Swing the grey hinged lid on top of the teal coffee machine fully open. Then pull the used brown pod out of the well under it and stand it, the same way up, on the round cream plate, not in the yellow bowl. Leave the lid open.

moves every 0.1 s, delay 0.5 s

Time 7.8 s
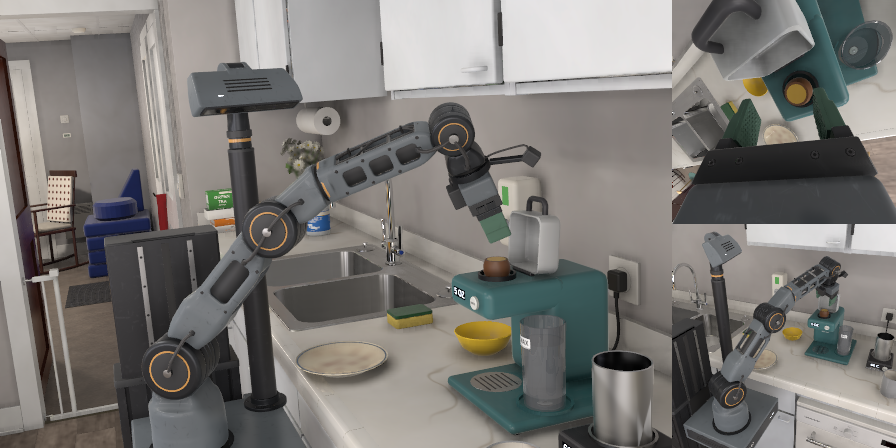C511 R568568558538589525501526404066e472559559

R500506499493492503500
R499503499496495502500
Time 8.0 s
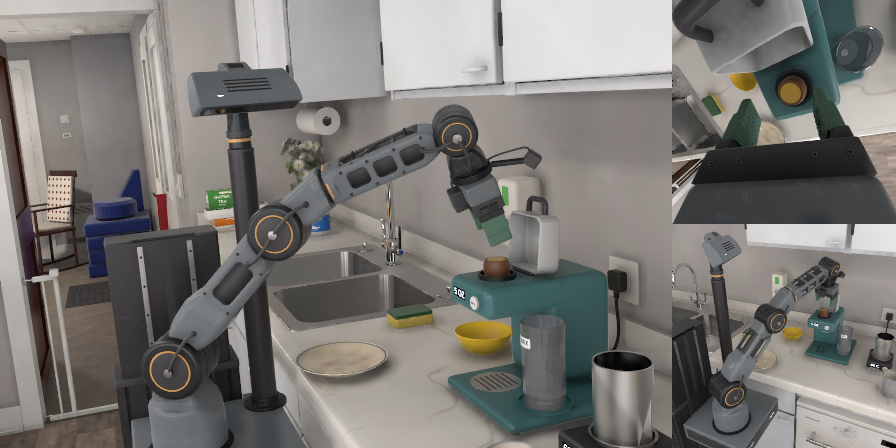C511 R567570558533592520511517402066e474560559

R499501499
hold
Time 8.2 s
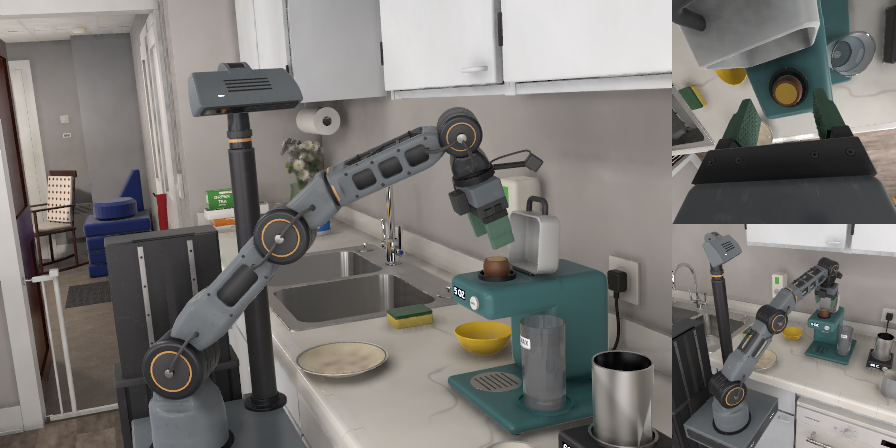C511 R566573557527595513523506403066e477563561

hold
R502508502
